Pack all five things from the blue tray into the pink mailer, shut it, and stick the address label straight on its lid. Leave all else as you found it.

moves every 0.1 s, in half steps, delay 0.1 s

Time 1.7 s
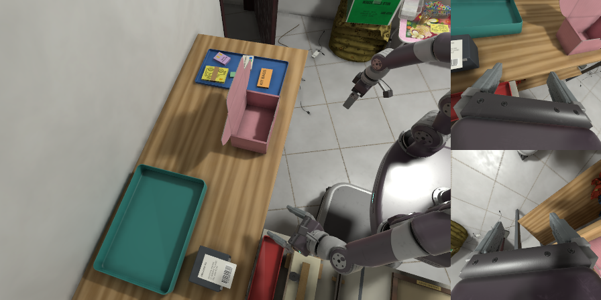C565 R607749415487599503435494424094e646644374 L520723284436558550563503578094e606644270

R500518517518414491500
R497518516518414491500
R495516517518414491500
R493516517518414490500
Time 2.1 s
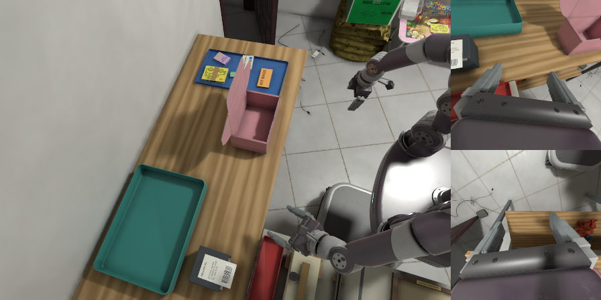C565 R607753419490599509495509401094e643645377 L520723284436558550563503578094e606644270

R486514520520414491500
R477510525523416494500
R465506532527418497500
R452500538532418501500
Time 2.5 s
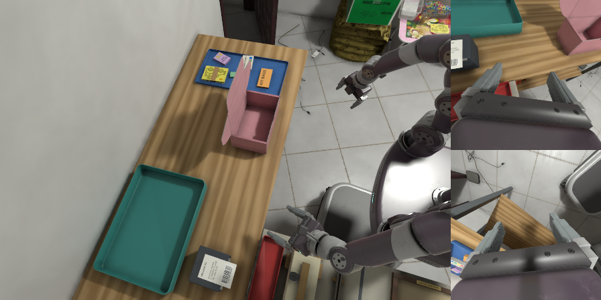C565 R603756424488598518555522419094e640647380 L520723284436558550563503578094e606644270

R440490547541420507500
R427478551546426511500
R431472546544440512500
R446472534536456511500e507518491 Le500498500
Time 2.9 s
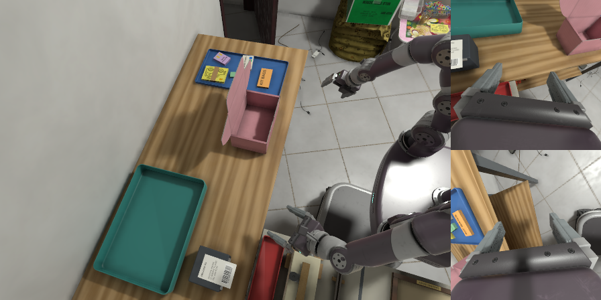C565 R589754434469589535586541471094e636648382 L520723284436558550563503578094e606644270

R457472528531466510500e514524485 Le500496500
R460472525531470508500e509520490 Le500496500
R452466526534464507500e499512498
R433456526544450506500
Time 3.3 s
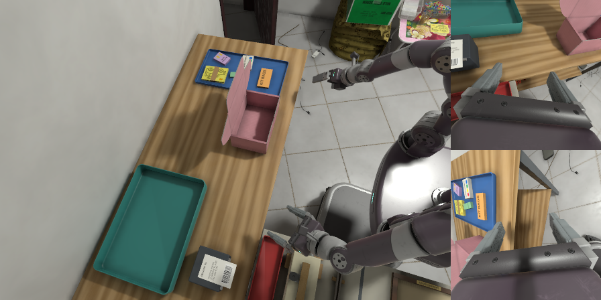C565 R579748440454577545587549506094e638653380 L520723284436558550563503578094e606643270

R422454515547438502500
R427464496542432498500
R441480483535434490500
R458496479528438482500
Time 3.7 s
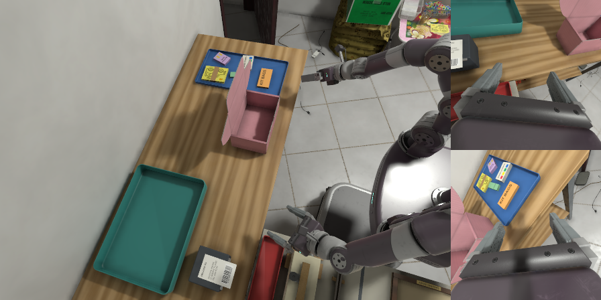C565 R563740441435563541573537558094e635654383 L519723284436558550563503578094e606644270

R474506481526444476500
R488512489524450472500
R497510497525456474500
R503508501521466480500
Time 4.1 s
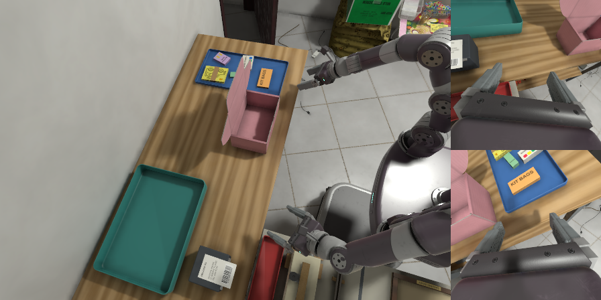C565 R558742438434570527547511587094e631654387 L519723284436558550563503578094e606644270

R503504503514480486500
R503500501506492494500
R502498499
R502500499500500500500
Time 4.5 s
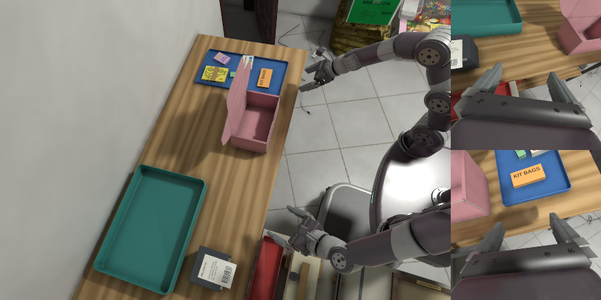C565 R558743439436573525536500593094e630653388 L519723284436558550563503578094e606644270

hold
hold
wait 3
R504496499 L504496499
hold
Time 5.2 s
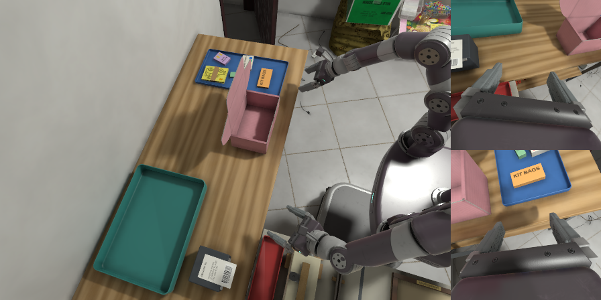C565 R558743439437573525536500593094e630654388 L519723284436558550563503578094e606644270

hold
hold
hold
B504499501
B513496502
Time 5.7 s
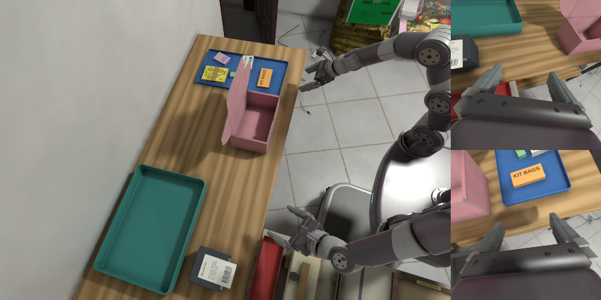C565 R558743439436573525536500593094e630653388 L520723284436558550563503578094e606643270

B523493504
B532490506
B541487507
B549484508
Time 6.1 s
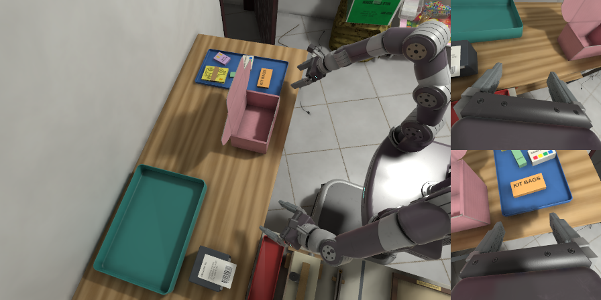C565 R548743445436573524535500594094e622653394 L512723289435558549562503579094e600643275

B554483510
B559482511
B563480511
R500498500 B566479511
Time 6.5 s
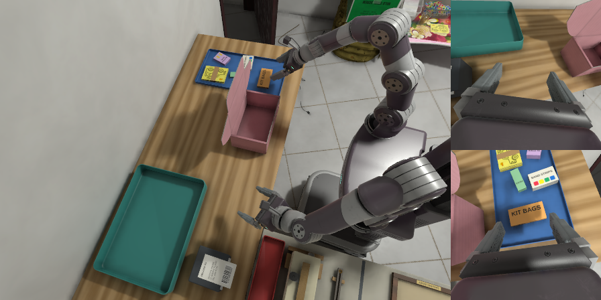C565 R525743458435573522532500595094e602653409 L493723301434558547559503580094e583643290

B565480511
B565480512
B562481511
B557482510
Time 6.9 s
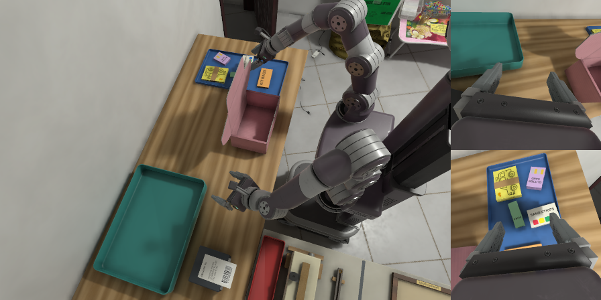C565 R497743473435573520529500596094e576653426 L471723315432558545557503582094e561643306

B551484509
B545486508
B536489506
B528491505
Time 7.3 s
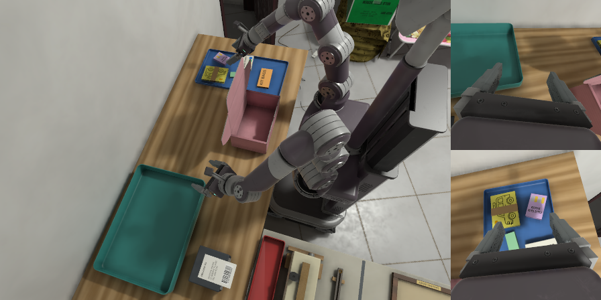C565 R476743484434573518526500597094e555653439 L454723325431558543555503584094e543643319

B518494504
B508497502
hold
hold
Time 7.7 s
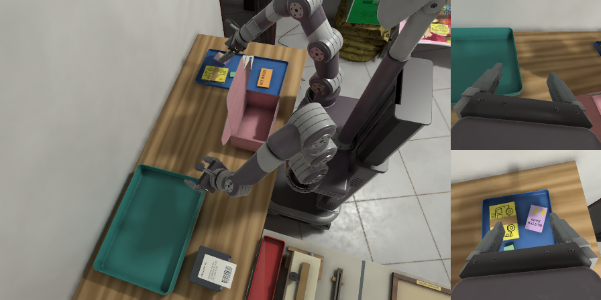C565 R470743487434573517525500597094e547653444 L449723328431558542554503584094e537643324

hold
hold
hold
hold
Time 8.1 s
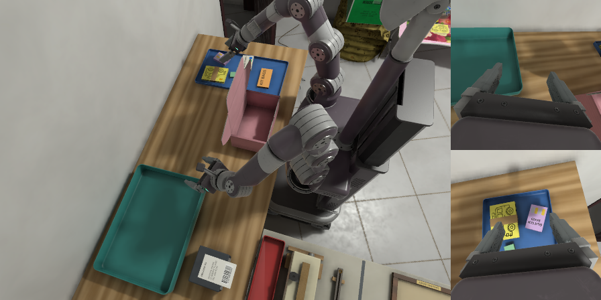C565 R470743486434573517525500597094e547653444 L449723328431558543554503584094e536643324

hold
R492500477
R480504454
R469508437
